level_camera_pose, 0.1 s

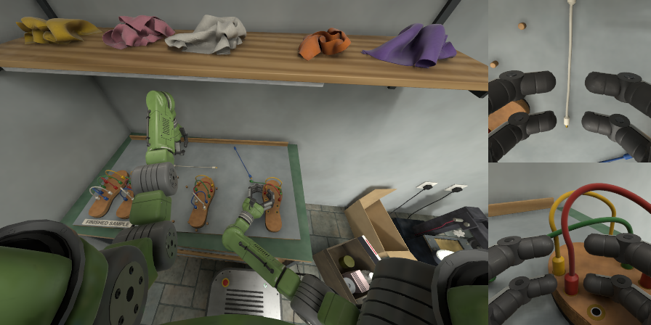R 101 668 369, 56 4 83, 83 -3 -56, 22, tips 18 -19 131, 18 19 130, -18 19 130, -18 -19 131. L -304 582 538, 0 100 0, 4 0 100, 21, tips 19 19 131, 18 -18 131, -18 -18 131, -18 18 131. Base. Camera 733, 0 78 62, 100 0 0
R525667342556504583583497444022t500500500i500500500m500500500r500500500 L424646385500600500504500600021t500500500i500500500m500500500r500500500 B500500500

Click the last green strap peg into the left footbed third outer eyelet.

R522664338t500499500
